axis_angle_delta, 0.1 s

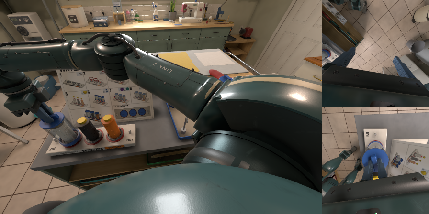R 564 33 1067, 0 0 -100, 91 -41 0, 13. L 331 419 1206, 0 0 -100, 0 100 0, 110. Base. Head -45 46. Camera 87 -57 1402, 49 -49 -72, -71 -71 0

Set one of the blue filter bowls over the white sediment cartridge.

right position: 0.0 0.0 0.6; gripper: 0.0
left position: 0.0 0.0 0.0
head: 0.1 0.0
